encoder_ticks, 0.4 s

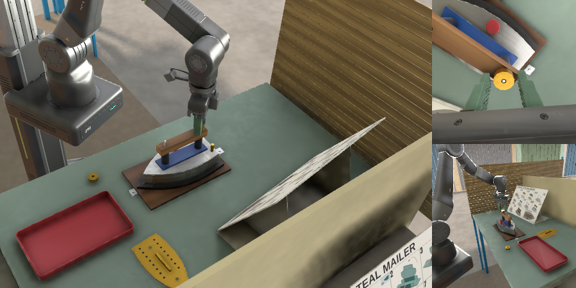R joints -3 33 84 0 63 167, 553 -36 147, 0 0 -100, -28 96 0, 37. Torso joints 460. Base. Camera 1009 -903 1036, -30 65 -70, 87 48 7
2010,2421,3007,2051,2764,3946,37,460,0,0,2048

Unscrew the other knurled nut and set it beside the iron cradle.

2010,2422,3006,2051,2765,3934,0,460,0,0,2048
